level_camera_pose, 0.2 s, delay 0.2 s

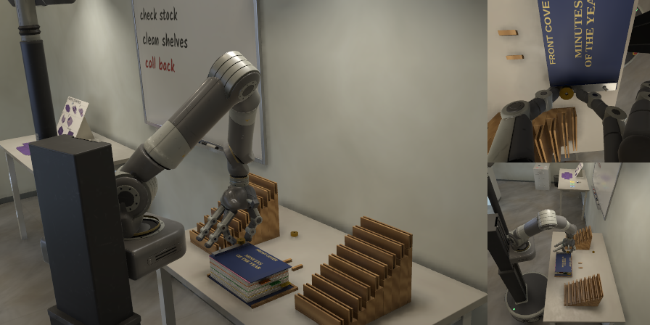R -59 748 1695, -5 100 -2, -87 -6 -48, 31, tips 0 -30 176, 30 124 157, 0 24 178, -30 125 157. Base. Camera 861, -2 28 96, 100 6 0
R485687674495600498413494452031t500500500i500500500m500500500r500500500 B500500500

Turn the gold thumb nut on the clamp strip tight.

R485687674495600498413494452011t500505499i500498502m500492498r500495504
